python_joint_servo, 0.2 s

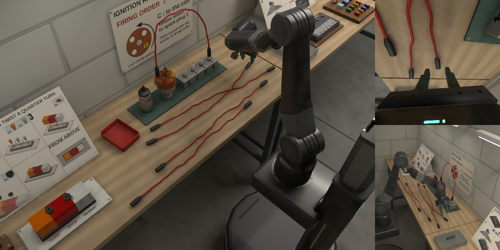R joints 15 30 91 -24 50 -101, 521 -255 65, 10 -35 -93, 98 19 3, 38. Torso joints 385. Base. Camera -219 813 1118, 47 -43 -77, -70 -72 -3
arm.servo_j([0.256, 0.528, 1.591, -0.420, 0.876, -1.765])
arm.gripper.move(0.038)
torso.move(0.385)
base.move(0.000, 0.000, 0.000)

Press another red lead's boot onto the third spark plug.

arm.servo_j([0.253, 0.538, 1.594, -0.449, 0.879, -1.773])
